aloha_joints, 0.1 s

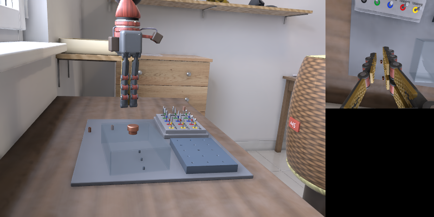R joints -1 33 32 77 -1 39 -24, 660 6 91, -2 -1 -100, -42 91 0, 14. Torso joints 254. Camera 546 726 251, 2 -97 -24, -100 -4 6
[-0.012, 0.575, 0.554, 1.346, -0.011, 0.680, -0.417, 0.11, 0.254]

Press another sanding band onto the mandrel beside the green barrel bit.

[-0.036, 0.660, 0.524, 1.257, -0.006, 0.704, -0.394, 0.11, 0.254]
